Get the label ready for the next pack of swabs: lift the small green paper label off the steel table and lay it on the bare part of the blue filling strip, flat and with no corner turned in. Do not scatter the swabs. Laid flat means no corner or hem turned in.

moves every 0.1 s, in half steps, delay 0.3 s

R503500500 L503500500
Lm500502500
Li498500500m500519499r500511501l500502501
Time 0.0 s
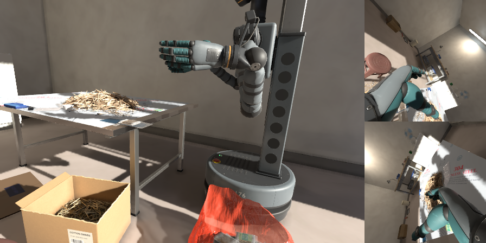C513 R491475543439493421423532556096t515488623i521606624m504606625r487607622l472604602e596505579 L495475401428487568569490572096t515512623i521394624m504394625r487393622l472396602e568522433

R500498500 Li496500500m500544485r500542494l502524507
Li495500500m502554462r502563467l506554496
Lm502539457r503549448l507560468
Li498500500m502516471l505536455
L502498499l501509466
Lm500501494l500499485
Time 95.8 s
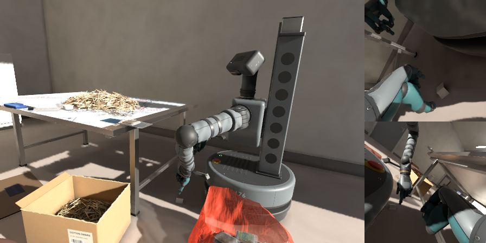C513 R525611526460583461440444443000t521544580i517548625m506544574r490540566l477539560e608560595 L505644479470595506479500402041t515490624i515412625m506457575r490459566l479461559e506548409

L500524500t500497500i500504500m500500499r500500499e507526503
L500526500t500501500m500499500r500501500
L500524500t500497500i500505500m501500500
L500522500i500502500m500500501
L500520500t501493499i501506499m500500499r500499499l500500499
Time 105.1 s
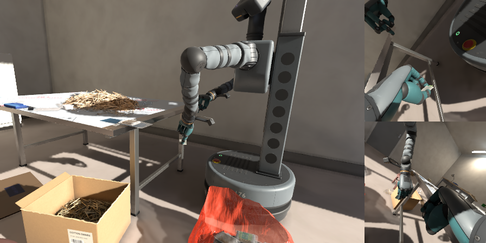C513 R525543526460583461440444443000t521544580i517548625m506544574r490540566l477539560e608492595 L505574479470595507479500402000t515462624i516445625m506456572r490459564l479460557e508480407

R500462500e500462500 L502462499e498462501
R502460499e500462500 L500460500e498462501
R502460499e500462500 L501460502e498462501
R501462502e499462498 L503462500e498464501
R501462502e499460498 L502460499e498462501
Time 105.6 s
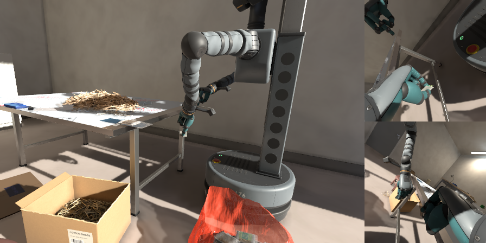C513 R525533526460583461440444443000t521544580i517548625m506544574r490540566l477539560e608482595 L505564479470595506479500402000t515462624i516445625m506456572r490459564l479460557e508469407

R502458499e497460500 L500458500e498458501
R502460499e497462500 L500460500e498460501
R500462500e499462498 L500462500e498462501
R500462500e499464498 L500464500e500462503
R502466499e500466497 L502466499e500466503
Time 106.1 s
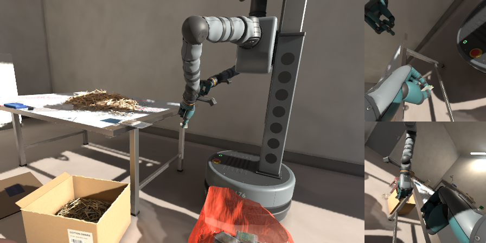C513 R526522526460583461440444443000t521544580i517548625m506544574r490540566l477539560e608473595 L505554479470595507479500402000t515462624i516445625m506456572r490459564l479460557e508460407

R502472499e500472497 L502472499e500470503
R502478499e499478498 L503478500e500478503
R500484500e500484500 L501484502e498486501
R501490502e500492500 L500490500
Re501496502
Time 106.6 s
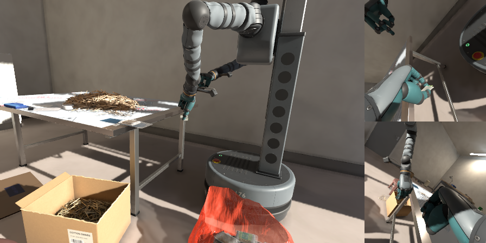C513 R525513526460583461440444443000t521544580i517548625m506544574r490540566l477539560e608462594 L505544479470595507479500402000t515462624i516445625m506456572r490459564l479460557e508450407

L502498499
hold
hold
L498484501
L495470503e499480496
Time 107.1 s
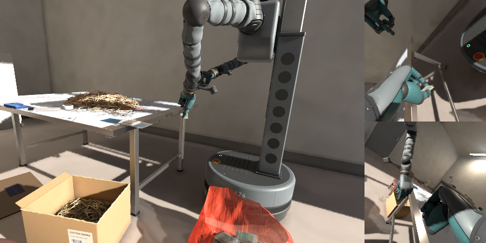C513 R525511526460583461440444443000t521544580i517548625m506544574r490540566l477539560e608461595 L505542480470595507479500402000t515462624i516445625m506456572r490459564l479460557e508449407

L489458513500502500500e496474501
L482454523500506500500e483462514
L470454537500510500500e470456534
L459458549500512500500
L451472555498514501500
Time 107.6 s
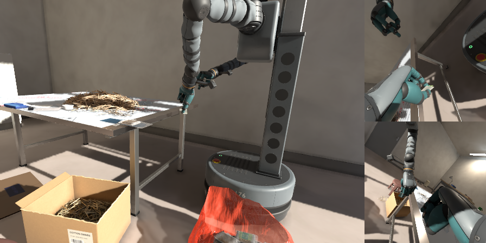C513 R525511526460583461440444443000t521544580i517548625m506544574r490540566l477539560e608461595 L502534482470595507477500403000t515462624i516445625m506456572r490459564l479460557e506443408

L451486555498514501500
L458498547500512500500
L466504539502510499500
L472508533500508500500
L473516531500510500500e487512547
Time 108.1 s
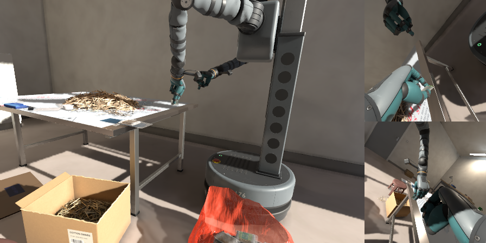C513 R525511526460583461440444443000t521544580i517548625m506544574r490540566l477539560e608461595 L491528495471595510466499406000t515462624i516445625m506456572r490459564l479460557e498433422

L470524534500512500500
L474530529500510500500
L482530520501506502500
L490524510
L495516503
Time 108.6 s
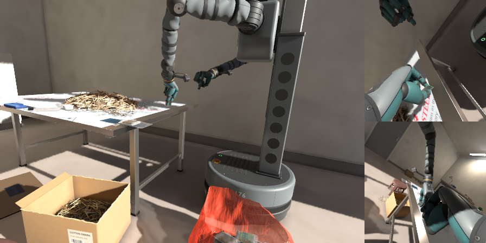C513 R525511526460583461440444443000t521544580i517548625m506544574r490540566l477539560e608461595 L482534506473595513457499410000t515462624i516445625m506456572r490459564l479460557e493436439

L500510500
L502506499
L500502500
hold
hold
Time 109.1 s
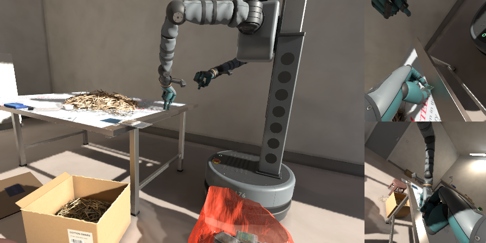C513 R525511526460583461440444443000t521544580i517548625m506544574r490540566l477539560e608461595 L480539507472595513456500410000t515462624i516445625m506456572r490459564l479460557e493441441

hold
hold
hold
L502500496
hold
L503498498
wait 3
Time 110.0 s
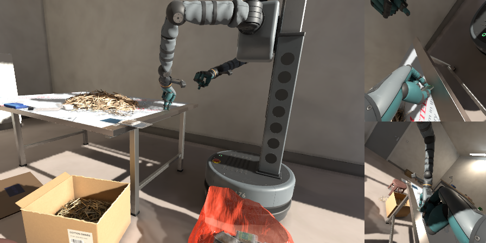C513 R525511526460583461440444443000t521544580i517548625m506544574r490540566l477539560e608461595 L480539507472595513456500410000t515462624i516445625m506456572r490459564l479460557e493441441

hold
L500500500t500505501i499495501r500500501
Lt500513501i499486501m500500502r500500502l500501501
Lt500518501i499482501l500500502
L502500499t500514500i499485500l500500502
Lr500500501l500500501
hold
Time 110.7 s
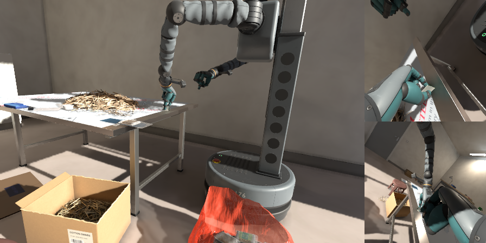C513 R525511526460583461440444443000t521544580i517548625m506544574r490540566l477539560e608461595 L480539507472595513456500410010t515471625i516436626m506456573r490460565l479461558e493441441

hold
hold
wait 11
L504492502
L506486505
L507484513
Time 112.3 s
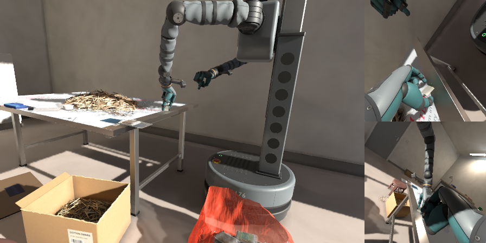C513 R525511526460583461440444443000t521544580i517548625m506544574r490540566l477539560e608461595 L480539507472595513456500410026t515482624i515424626m506456574r490460566l479461560e493441441

L507486517
L508492519
L509496516
L506496515
L508496514
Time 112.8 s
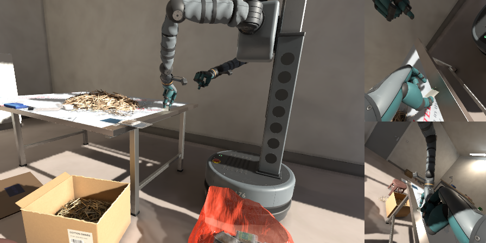C513 R525511526460583461440444443000t521544580i517548625m506544574r490540566l477539560e608461595 L482536510472595513456500410026t515482624i515424626m506456574r490460566l479461560e493438442

L507496513
L507494513
L507492513
L507492510
L503488505
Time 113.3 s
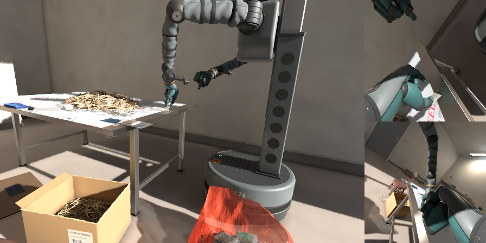C513 R525511526460583461440444443000t521544580i517548625m506544574r490540566l477539560e608461595 L484535514472595513456500410026t515482624i515424626m506456574r490460566l479461560e492438446

L503482500
L501478494
L497478490
L496482488
L496488488
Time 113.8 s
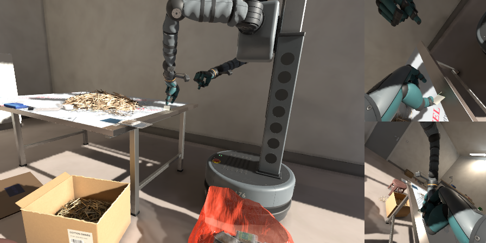C513 R525511526460583461440444443000t521544580i517548625m506544574r490540566l477539560e608461595 L485531516472595513456500410026t515482624i515424626m506456574r490460566l479461560e492434447

L497492492
L499496496
hold
hold
Lt501500500
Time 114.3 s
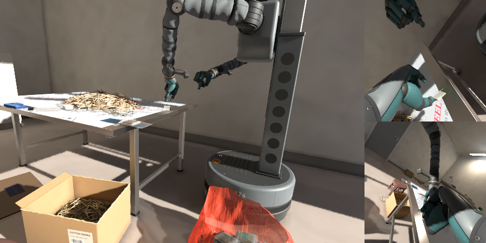C513 R525511526460583461440444443000t521544580i517548625m506544574r490540566l477539560e608461595 L483528513472595513456500410026t515482624i515424626m506456574r490460566l479461560e493431445

Lt516494500i500489500m500501504r500500501
Lt541473493i501467495m498491530r500502514l500501506
Lt550452477i506448483m497449551r496477546l496492530
Lt534438461i510452477m498404530r493425547l487458543
Lt503441456i509468479m500407497r493397510l479424521
Lt487461471i506486488l486429494
Lt492485488m501484488r500476487l495465486
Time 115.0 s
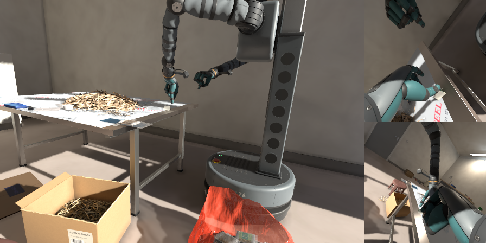C513 R525511526460583461440444443000t521544580i517548625m506544574r490540566l477539560e608461595 L483528513472595513456500410028t565446611i518380616m503426622r488450603l479458582e493431445

Lt499502502i498510509m500501500r500499499l500490491
Lt497516511i491538525m499542518r501520512l500504503
Lt486528514i491571527m500588503r504569511l506539514
Lt474538507i496578512m502591466r506592477l515573496
Lt468540495i499550501m503555450r506569453l516567467
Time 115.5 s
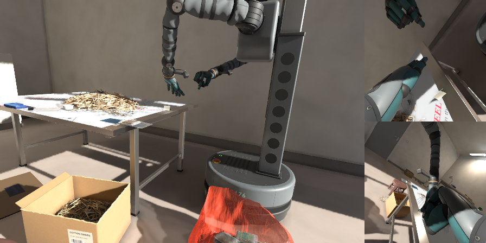C513 R525511526460583461440444443000t521544580i517548625m506544574r490540566l477539560e608461595 L484528513472595513456500410028t562400576i525361602m504353608r483362604l459382590e493431445

Lt477528493i500520497m502516466r503526456l505536459
Lt486515494i500505499l505508476
Lt494505498i500502499m500500497r500500493l503500494
L502498499502498499500t497502498i500503499l501499496
L500498497506490498500i501503499l501499497
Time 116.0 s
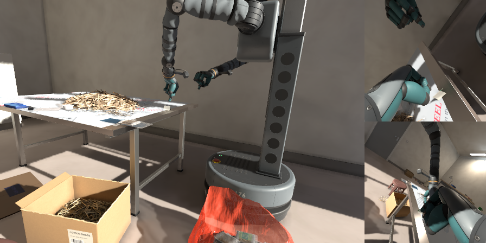C513 R525511526460583461440444443000t521544580i517548625m506544574r490540566l477539560e608461595 L483528513472595513456500410000t526452583i516446626m506456576r490460570l476462565e493431445

L500496497513478498500t499501499i500501500
L500494497519468496500
L501494494524460495500
L499496491525456494500
L496498491525454494500e543590425
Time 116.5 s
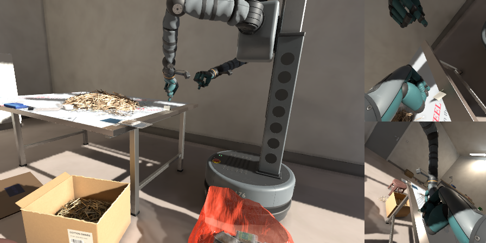C513 R525511526460583461440444443000t521544580i517548625m506544574r490540566l477539560e608461595 L483527513472595516463505407000t521456580i517453624m506456575r490460567l478461560e493434440

L494500492527454496500e549588441
L497500492527456496500e552584453
R502500499 L498502494527454496500e554580466
L498504494528450495500
L498506494530450493500
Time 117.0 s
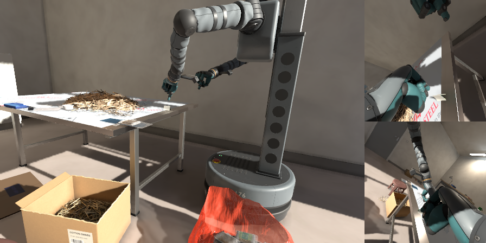C513 R525511526460583461440444443000t521544580i517548625m506544574r490540566l477539560e608461595 L482527512468591526508530405000t521456580i517452625m506456575r490460567l478461560e505460417

L498510494530450493500
L499512496528452495500
L499512496525456497500e539550517
L500510497520466498500e527538517
L502510499513476498500
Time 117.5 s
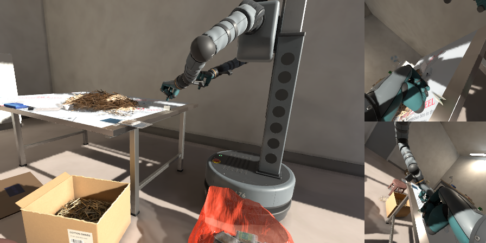C513 R526511526460583461440444443000t521544580i517548625m506544574r490540566l477539560e608461595 L481528510460586533550550430000t521456580i517452625m506456575r490460567l478461560e519479414

L502512499506486498500
L500510497
L502508499
L502506499500500500500
hold
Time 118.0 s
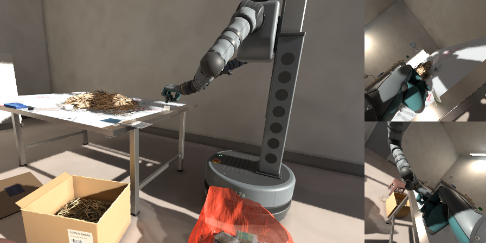C513 R526511526460583461440444443000t521544580i517548625m506544574r490540566l477539560e608461595 L481531510454582533566557451000t521456580i517452625m506456575r490460567l478461560e525486417

L500500500
hold
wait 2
L503504500
L504508499
L507510500
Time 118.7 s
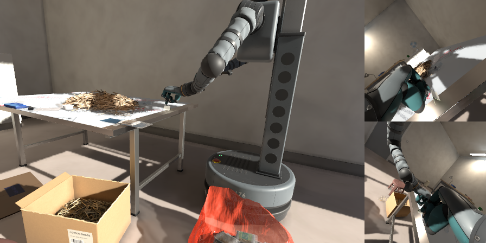C513 R526511526460583461440444443000t521544580i517548625m506544574r490540566l477539560e608461595 L481532510454582533566557451000t521456580i517452625m506456575r490460567l478461560e525486417

L508508497
L509508496
L511508495
L514508495
L513508493
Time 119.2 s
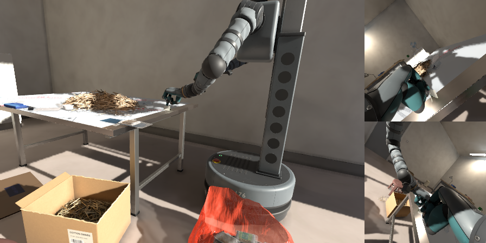C513 R526511526460583461440444443000t521544580i517548625m506544574r490540566l477539560e608461595 L482535509454582533566557451000t521456580i517452625m506456575r490460567l478461560e526487418

L511512495
L511514495
L512514496
L509514496
L508512497
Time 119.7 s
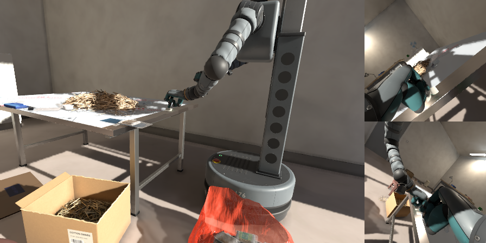C513 R526511526460583461440444443000t521544580i517548625m506544574r490540566l477539560e608461595 L485537508454582533566557451000t521456580i517452625m506456575r490460567l478461560e528488417

L506508498
L503504498i500501500
L503504498
hold
Li500502499
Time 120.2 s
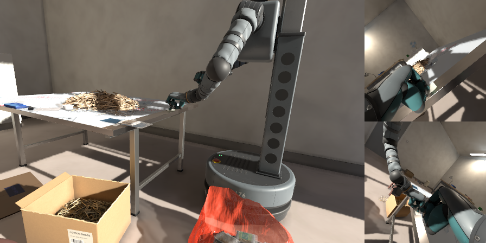C513 R526511526460583461440444443000t521544580i517548625m506544574r490540566l477539560e608461595 L487540507453582534566557451000t521456580i517450625m506456575r490460567l478461560e530489417

Li500503499
Li500502499
hold
L502498499
L502492499i500499500
L502482499i500499500
L500474500
L500474500
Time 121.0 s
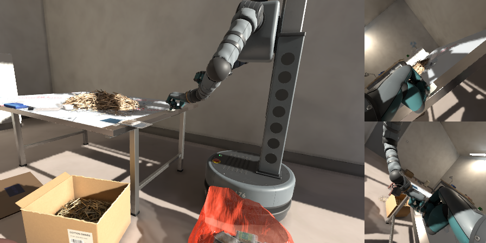C513 R526511526460583461440444443000t521544580i517548625m506544574r490540566l477539560e608461595 L487540507454582533566557451000t521456580i518454624m506456575r490460567l478461560e530489417

L500478500
L500484497
L502490499e492492499
L502494499
hold
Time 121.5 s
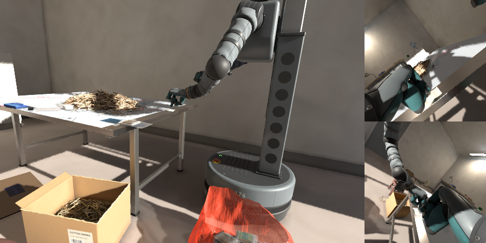C513 R526511526460583461440444443000t521544580i517548625m506544574r490540566l477539560e608461595 L487534507454582533566557451000t521456580i518455624m506456575r490460567l478461560e529487415

hold
L500500500
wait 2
L504490499500496500500
L506480498500492500500
L512480496500488500500
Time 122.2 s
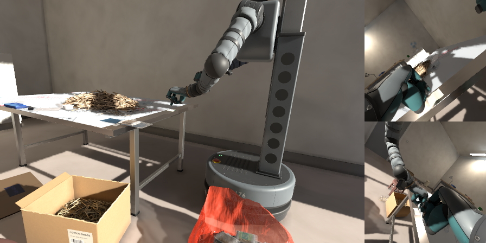C513 R526511526460583461440444443000t521544580i517548625m506544574r490540566l477539560e608461594 L487533507454582533566557451000t521456580i518455624m506456575r490460567l478461560e528486415

L517486493500488500500
L516492491500490500500
L513496493
L508498497501498502500
hold
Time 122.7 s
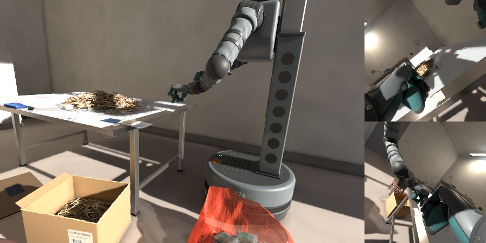C513 R526511526460583461440444443000t521544580i517548625m506544574r490540566l477539560e608461594 L490529506451582529570557457000t521456580i518455624m506456575r490460567l478461560e530488415

hold
hold
Lt500499502i499495502
Lt499501517i497481505
Lt497518538i497466505
Lt495546540i498452500
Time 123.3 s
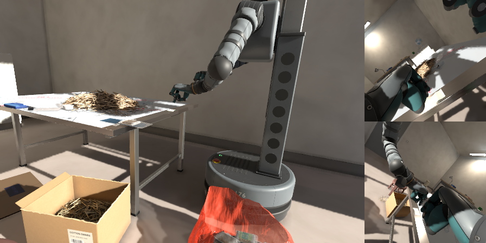C513 R526511526460583461440444443000t521544580i517548625m506544574r490540566l477539560e608461595 L491529505450582529571558459000t521456580i518455624m506456575r490460567l478461560e531488415

Lt496550523i500459495l501500500
Lt498536504
Lt499517497
hold
hold
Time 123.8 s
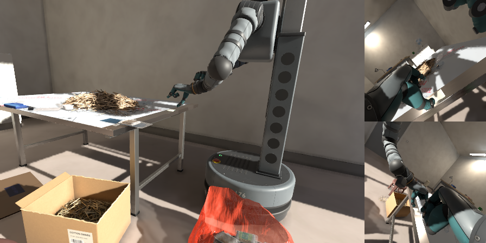C513 R526511526460583461440444443000t521544580i517548625m506544574r490540566l477539560e608461595 L491529505450582529570558458058t516502625i515402626m506456575r490460567l478461560e531488415

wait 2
Lt500497501i500499500
Lt500489501i500505500
L502502499t500484501i500511500
L502504499t500486500i500512500
L502506499t500488500i500511500
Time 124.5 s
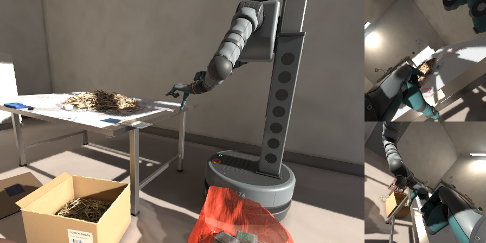C513 R526511526460583461440444443000t521544580i517548625m506544574r490540566l477539560e608461594 L491529505450582529570558458069t515511623i515399625m506456575r490460566l479461560e531488415

L502508499t500487500i500512500
L503508498t500487500i500512500
L503510498t500499500i500501500
L503512498t500496500i500504500m500500498r500500498l500500499
L503514498t500501500i500503500m500500499r500500499l500499500
